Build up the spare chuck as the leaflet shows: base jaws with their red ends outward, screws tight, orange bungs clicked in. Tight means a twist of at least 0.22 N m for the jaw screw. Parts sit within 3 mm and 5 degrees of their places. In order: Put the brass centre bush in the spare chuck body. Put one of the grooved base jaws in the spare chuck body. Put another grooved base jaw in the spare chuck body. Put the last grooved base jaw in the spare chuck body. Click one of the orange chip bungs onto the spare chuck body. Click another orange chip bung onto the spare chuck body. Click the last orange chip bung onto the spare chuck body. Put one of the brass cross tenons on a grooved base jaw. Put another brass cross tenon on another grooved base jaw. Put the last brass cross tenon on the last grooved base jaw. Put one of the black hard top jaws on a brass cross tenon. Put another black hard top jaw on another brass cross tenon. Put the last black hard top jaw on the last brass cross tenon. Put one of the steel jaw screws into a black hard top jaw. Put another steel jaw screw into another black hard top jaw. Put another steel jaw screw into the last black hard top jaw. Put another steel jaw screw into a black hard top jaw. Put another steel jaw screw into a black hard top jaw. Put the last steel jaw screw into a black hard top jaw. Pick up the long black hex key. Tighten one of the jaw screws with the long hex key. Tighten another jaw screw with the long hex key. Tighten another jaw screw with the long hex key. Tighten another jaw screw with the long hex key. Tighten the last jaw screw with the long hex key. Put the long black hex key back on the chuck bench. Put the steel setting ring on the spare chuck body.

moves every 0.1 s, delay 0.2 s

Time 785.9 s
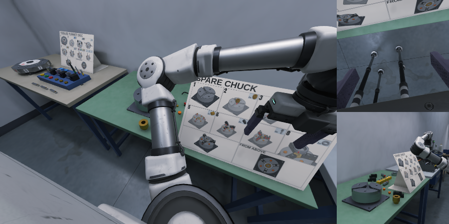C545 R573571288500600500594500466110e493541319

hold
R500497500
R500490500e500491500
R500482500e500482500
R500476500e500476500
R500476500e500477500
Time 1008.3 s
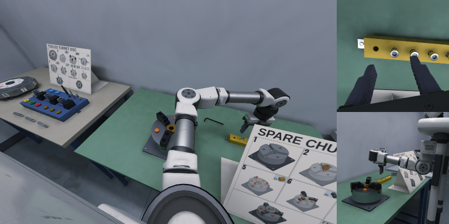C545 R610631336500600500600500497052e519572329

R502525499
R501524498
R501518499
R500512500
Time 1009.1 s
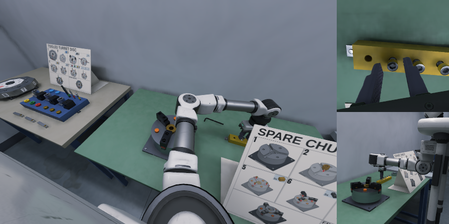C545 R611645336500600500600500497032e520578330

hold
hold
R500500500500500500468
hold
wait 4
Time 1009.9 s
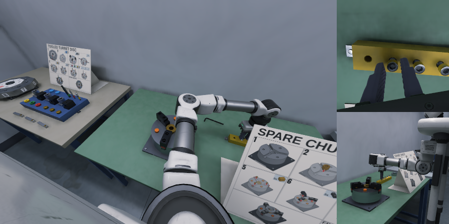C545 R611645336500600500600500497017e520578330

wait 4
R499500500
hold
hold
hold
R500497500
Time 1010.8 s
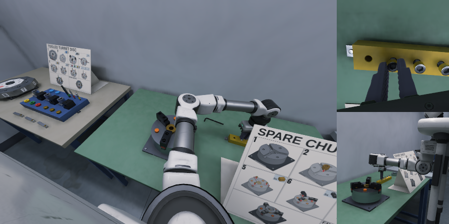C545 R610645336500600500600500497015e520578330

R500493500
R500485500
R500477500
R500471500
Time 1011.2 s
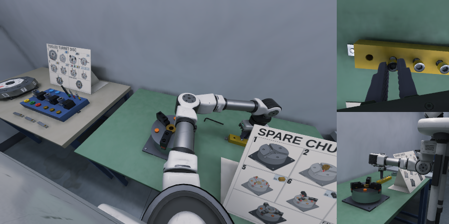C545 R610643336500600500600500497015e520578330

R499469500500499500500
R492470501500492500500
R483473503500483500500
R469477506500468500500
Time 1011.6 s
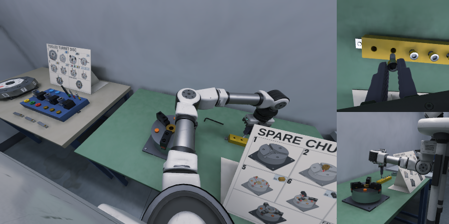C545 R610631336500600500600500498015e519572329

R458481508499455500500
R453483508499447500500
R454484508499445500500
R457485507500445501500
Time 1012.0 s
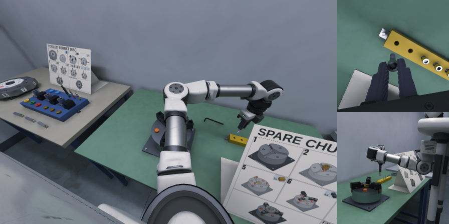C545 R596622338501600500588499547015e508566329

R458485507500444501500
R460486507500444500500
R461486506499444500500
R463487505499444500500
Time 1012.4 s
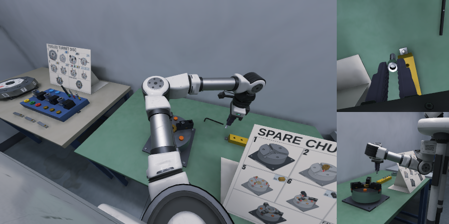C545 R578615341500600501528499596015e491558326

R464487505500444500500e470487485
R465488505500445500500e470499488
R464488505500445500500e471497486
R464490505500444500500e472497485
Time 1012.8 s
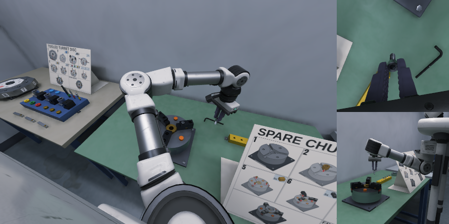C545 R563610343500600500451500587015e477551319

R464490505500444500500e472498484
R464492505499444500500e473495482
R463493505499444500500e473501483
R461494504500444501500e472501481
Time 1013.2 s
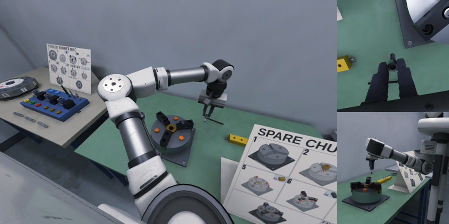C545 R548606345501600500403501526015e464551313

R459495505500445501500e473495477
R457495505500445500500e473500477
R455497505500444500500e473502476
R452499506500444500500e474497472
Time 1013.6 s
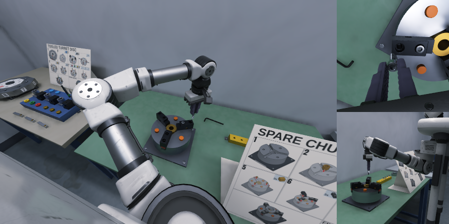C545 R532603347500600500414500449015e453550304

R449499507499444500500e477490469
R446500507500445500500e476503472
R447502507500449500500e477508474
R457503506500460500500e484504479
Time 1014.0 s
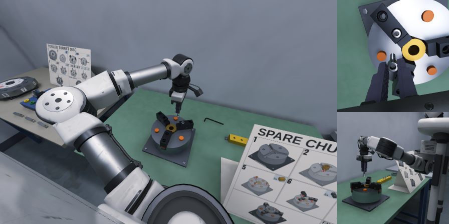C545 R511603349500600500477500403015e442549293

R470502504500472501500
R485501502500485501500
hold
R499500500
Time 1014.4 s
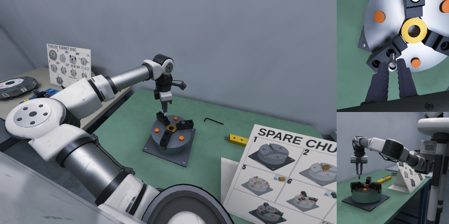C545 R495604351500600500529500404015e435550284

hold
R500500500
R501503501
R501507501
R501509501
